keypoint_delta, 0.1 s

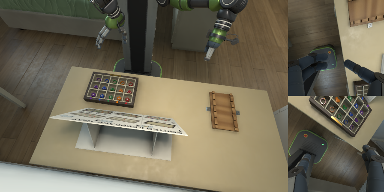R -138 576 612, -22 96 -18, -82 -28 -50, 126, tips 0 -75 146, 12 74 147, -12 74 147. L 313 559 522, 0 100 0, -40 0 -91, 36, tips 0 27 129, 12 -26 131, -12 -26 131. Base. Camera 730, 3 88 48, 100 -3 0

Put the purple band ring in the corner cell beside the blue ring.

done
